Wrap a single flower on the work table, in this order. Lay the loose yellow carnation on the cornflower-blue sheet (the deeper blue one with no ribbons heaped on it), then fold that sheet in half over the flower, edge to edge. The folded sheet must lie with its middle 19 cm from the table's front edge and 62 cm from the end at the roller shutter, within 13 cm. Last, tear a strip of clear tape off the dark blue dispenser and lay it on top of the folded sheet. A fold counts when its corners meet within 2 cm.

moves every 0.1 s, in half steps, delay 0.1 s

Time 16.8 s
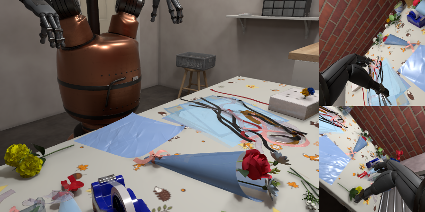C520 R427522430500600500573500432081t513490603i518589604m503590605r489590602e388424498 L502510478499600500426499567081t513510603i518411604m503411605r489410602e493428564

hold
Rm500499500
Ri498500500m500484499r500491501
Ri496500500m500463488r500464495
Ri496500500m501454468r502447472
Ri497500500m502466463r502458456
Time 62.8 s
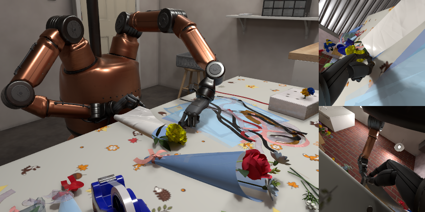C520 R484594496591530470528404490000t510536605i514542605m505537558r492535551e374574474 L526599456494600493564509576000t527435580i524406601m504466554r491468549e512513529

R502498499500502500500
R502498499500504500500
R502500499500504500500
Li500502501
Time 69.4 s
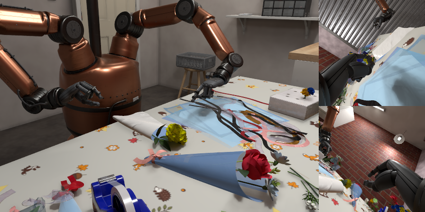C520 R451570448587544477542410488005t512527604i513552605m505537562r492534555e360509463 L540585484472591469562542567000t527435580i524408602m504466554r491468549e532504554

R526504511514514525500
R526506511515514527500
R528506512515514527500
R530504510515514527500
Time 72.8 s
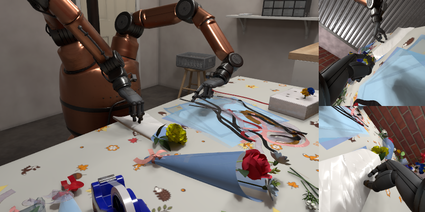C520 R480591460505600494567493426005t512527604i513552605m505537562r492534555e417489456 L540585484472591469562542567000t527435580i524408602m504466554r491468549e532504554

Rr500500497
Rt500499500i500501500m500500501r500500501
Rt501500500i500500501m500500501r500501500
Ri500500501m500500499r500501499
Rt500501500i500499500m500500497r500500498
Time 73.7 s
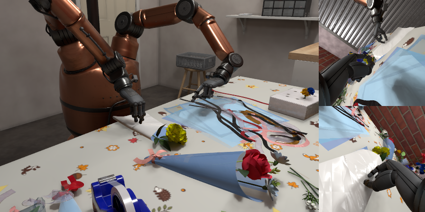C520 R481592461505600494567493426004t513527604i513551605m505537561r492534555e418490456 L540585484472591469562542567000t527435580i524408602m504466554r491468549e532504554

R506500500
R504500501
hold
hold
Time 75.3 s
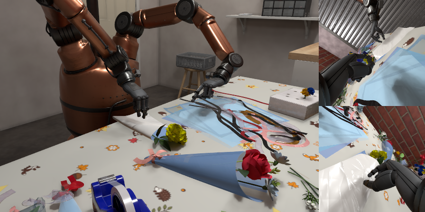C520 R484585461505600494567492426005t513527604i513551605m505537562r492534555e418483459 L540585484472591469562542567000t527435580i524408602m504466554r491468549e532504554

R500498500
hold
R496500501502500501500
R485500502507498504500
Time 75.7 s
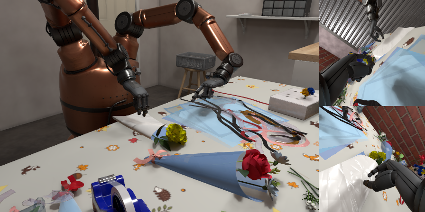C520 R484585461505600495567493426005t513527604i513551605m505537562r492534555e418483459 L540585484472591469562542567000t527435580i524408602m504466554r491468549e532504554

R470500504514496510500e474482505
R455502506521496514500
R442502509526494518500
R439502510530494521500
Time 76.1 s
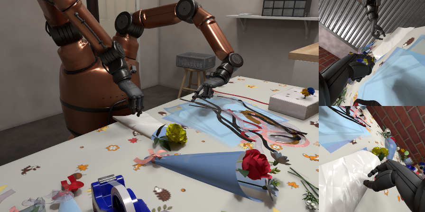C520 R476586462496600507569508428005t513527604i513551605m505537562r492534555e412477462 L540585484472591469562542567000t527435580i524408602m504466554r491468549e532504554

R441502511530494521500
R450506509527494516500
R461512506520496512500
R479522502511498507500
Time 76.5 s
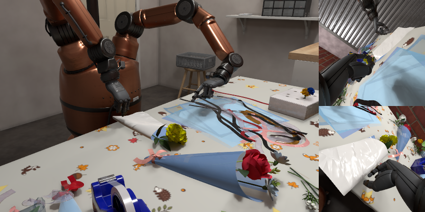C520 R463587465483595527570531435005t513527604i513551605m505537562r492534555e412470467 L540585484472591469562542567000t527435580i524408602m504466554r491468549e532504554

R495530503
R503522505
R505508505
R507502506
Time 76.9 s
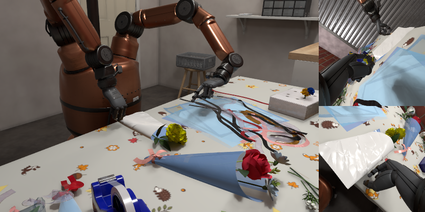C520 R462591466481593530569534437005t513527604i513551605m505537562r492534555e413474464 L540585484472591469562542567000t527435580i524408602m504466554r491468549e532504554

R507502506
R507500504
R505500504
hold
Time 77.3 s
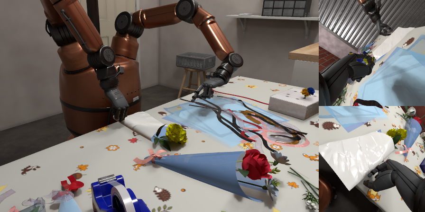C520 R464592467481594530569534437005t513527604i513551605m505537562r492534555e414475464 L540585484472591469562542567000t527435580i524408602m504466554r491468549e532504554

hold
R499498502
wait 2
R500500500
hold
R499498498
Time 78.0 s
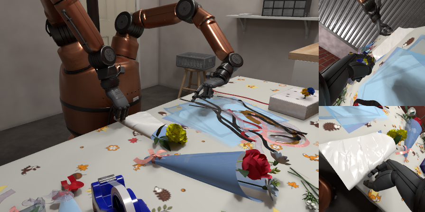C520 R464592467481594530569534437005t513527604i513551605m505537562r492534555e414475464 L540585484472591469562542567000t527435580i524408602m504466554r491468549e532504554

R495496495
R493492494
R494488492
R493482488
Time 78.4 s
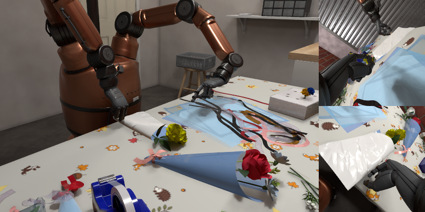C520 R463590466481594530569534437005t513527604i513551605m505537562r492534555e413473465 L540585484472591469562542567000t527435580i524408602m504466554r491468549e532504554

R490476483
R492480490
hold
hold
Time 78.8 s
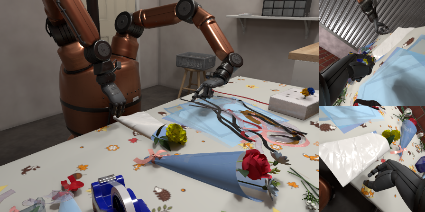C520 R461587463481594530569534437005t513527604i513551605m505537562r492534555e413469468 L540585484472591469562542567000t527435580i524408602m504466554r491468549e532504554

R518496488493502496500
R540490476486506492500e497516487
R560486465478510488500e501522482
R574484456473512484500e511526482
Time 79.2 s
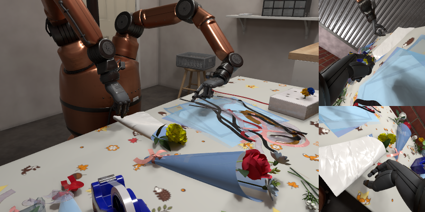C520 R470585458487597521568524431005t513527604i513551605m505537562r492534555e413472466 L540585484472591469562542567000t527435580i524408602m504466554r491468549e532504554

R579482455469510483500e521528483
R578486457469510483500e528532481
R565508466480508488500e534542476
R550532478491504493500
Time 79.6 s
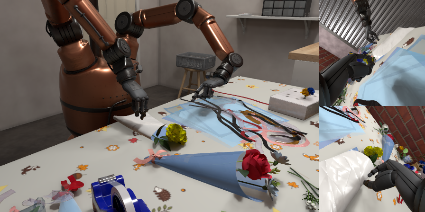C520 R485583449498600503565503424005t513527604i513551605m505537562r492534555e417477463 L540585484472591469562542567000t527435580i524408602m504466554r491468549e531504554

R530540490
R511538497498500499500
R502528501
R501520502
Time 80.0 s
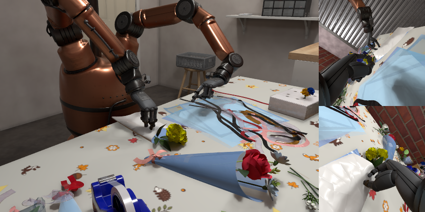C520 R490592447500600500564501423005t513527604i513551605m505537562r492534555e424488458 L540585484472591469562542567000t527435580i524408602m504466554r491468549e532504554

R500510500
hold
hold
R499500502
hold
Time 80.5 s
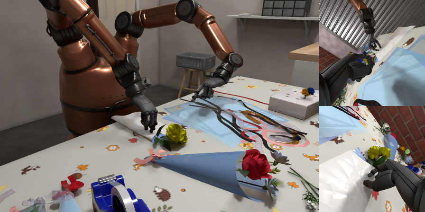C520 R491593447500600500564500423005t513527604i513551605m505537562r492534555e424489457 L540585484472591469562542567000t527435580i524408602m504466554r491468549e532504554

hold
R500498494
R499498487
R498498485
R498496485
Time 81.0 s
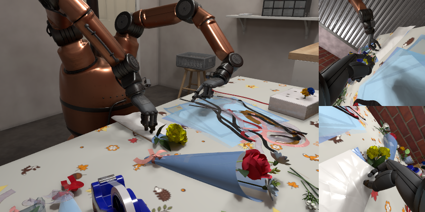C520 R490593445500600500564500423005t513527604i513551605m505537562r492534555e424489457 L540585484472591469562542567000t527435580i524408602m504466554r491468549e532504554

R497490487
R495484488
R494476492
R493468494
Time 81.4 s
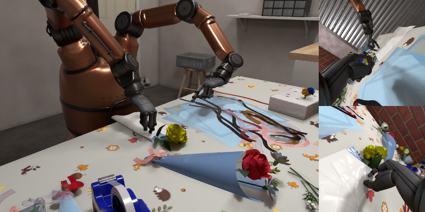C520 R490591442500600500564500423005t513527604i513551605m505537562r492534555e422486459 L540585484472591469562542567000t527435580i524408602m504466554r491468549e532504554

R493462494
R493462496e484470514
R492476498
hold
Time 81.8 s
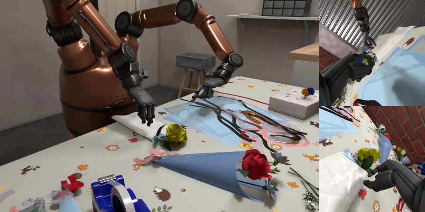C520 R488583441500600500564500423005t513527604i513551605m505537562r492534555e419480461 L540585484472591469562542567000t527435580i524408602m504466554r491468549e532504554

hold
hold
R516500517496500505500
R536504535491500510500
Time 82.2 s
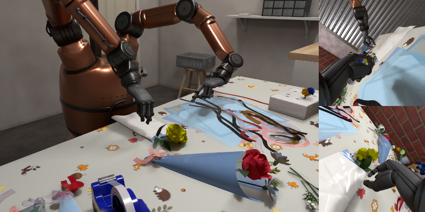C520 R489583443498600499564501423005t513527604i513551605m505537562r492534555e421480462 L540585484472591469562542567000t527435580i524408602m504466554r491468549e532504554

R553508550488500515500
R559512558485500517500e582522518
R552524554489500511500
R537538539494500507500
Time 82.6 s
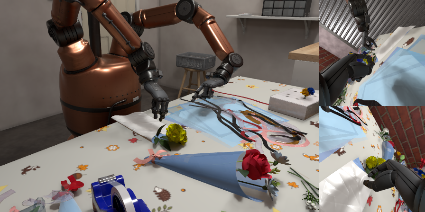C520 R500585452489599491564500423005t513527604i513551605m505537562r492534555e434482465 L540585484472591469562542567000t527435580i524408602m504466554r491468549e532504554

R523540523
R511534511
R505526505
R499520502
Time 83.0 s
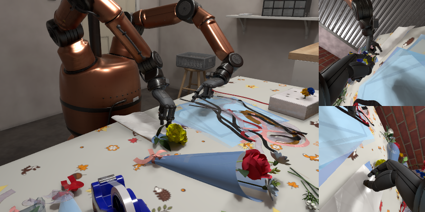C520 R504594457486598489564500423005t513527604i513551605m505537562r492534555e444490466 L540585484472591469562542567000t527435580i524408602m504466554r491468549e532504554

R500510500
hold
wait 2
R498500499
hold
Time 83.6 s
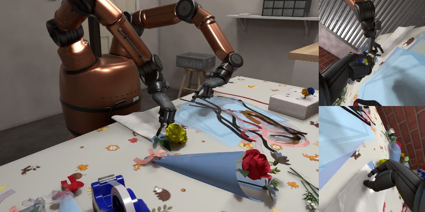C520 R504596457487598489564500423005t513527604i513551605m505537562r492534555e445492465 L540585484472591469562542567000t527435580i524408602m504466554r491468549e532504554

R498502499
hold
R500502500
hold
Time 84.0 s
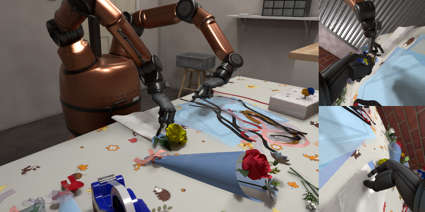C520 R504596457487598489564500423005t513527604i513551605m505537562r492534555e445492465 L540585484472591469562542567000t527435580i524408602m504466554r491468549e532504554

hold
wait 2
R498500499500502500500
R499502496500504500500
R498502493500508500500
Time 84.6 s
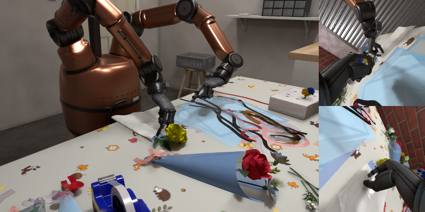C520 R504596456487599489563500422005t513527604i513551605m505537562r492534555e445493465 L540585484472591469562542567000t527435580i524408602m504466554r491468549e532504554

R496502491500510500500
R497502489500510500500t499500500
R499500489500510500500i499501501
R498500491500508500500
